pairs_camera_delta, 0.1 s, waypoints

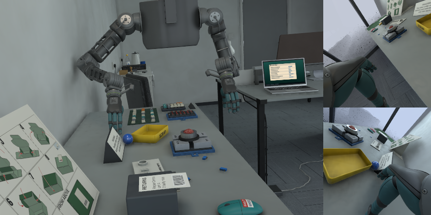R -183 90 1332, 8 97 21, 6 20 -98, 96, tips 15 -12 123, 21 106 124, 4 106 125, -13 107 122. L 309 2 1431, 8 97 21, -6 -20 98, 96, tips 15 12 123, 21 -106 124, 4 -106 125, -13 -107 122. Base. Camera 391, -8 -97 -21

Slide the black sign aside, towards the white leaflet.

R: position x=+0 y=+0 z=+0 | L: position x=+0 y=+0 z=+1 | base forward=+3 left=+0 turn_left=+0.0
